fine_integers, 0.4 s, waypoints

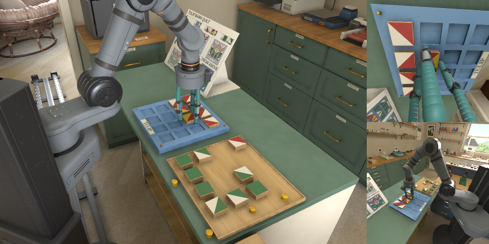R 456 -258 39, 0 0 -100, -100 -4 0, 54. Base. Camera -411 -568 671, 76 29 -58, 36 -93 0
45560,-25844,3855,-22652,21708,-23,5369,0,0,0

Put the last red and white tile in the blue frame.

45562,-25844,3907,-22649,21710,-19,6869,10,12,-1
